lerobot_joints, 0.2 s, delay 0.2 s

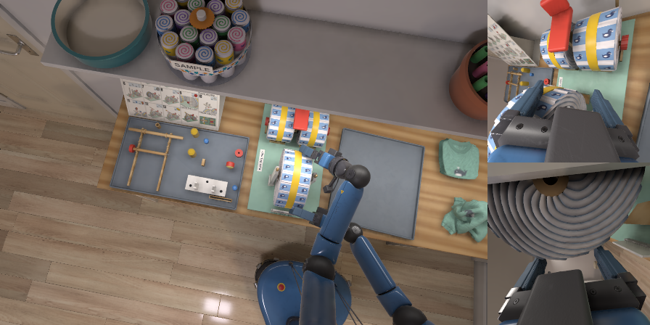R joints -35 14 65 101 -45 -21, 471 250 173, 18 98 1, 9 -1 -100, 94. L joints -12 30 80 -38 -87 -3, 690 222 219, 44 53 -73, -3 -80 -60, 94. Torso joints 827. Base. Camera 366 424 1312, 22 4 -98, 18 -98 0
{"right_j1.pos": -35.2, "right_j2.pos": 13.8, "right_j3.pos": 65.5, "right_j4.pos": 101.2, "right_j5.pos": -45.4, "right_j6.pos": -20.9, "right_grip.pos": 100, "left_j1.pos": -12.4, "left_j2.pos": 29.5, "left_j3.pos": 79.6, "left_j4.pos": -37.7, "left_j5.pos": -86.6, "left_j6.pos": -3.5, "left_grip.pos": 100, "t1.pos": 827.0, "forward.pos": 0.0, "left.pos": 0.0, "turn_left.pos": 0.0}

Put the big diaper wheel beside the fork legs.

{"right_j1.pos": -35.0, "right_j2.pos": 14.4, "right_j3.pos": 65.1, "right_j4.pos": 102.6, "right_j5.pos": -43.8, "right_j6.pos": -19.7, "right_grip.pos": 100, "left_j1.pos": -12.5, "left_j2.pos": 29.7, "left_j3.pos": 78.6, "left_j4.pos": -37.8, "left_j5.pos": -88.5, "left_j6.pos": -1.2, "left_grip.pos": 100, "t1.pos": 827.1, "forward.pos": 0.0, "left.pos": 0.0, "turn_left.pos": 0.0}
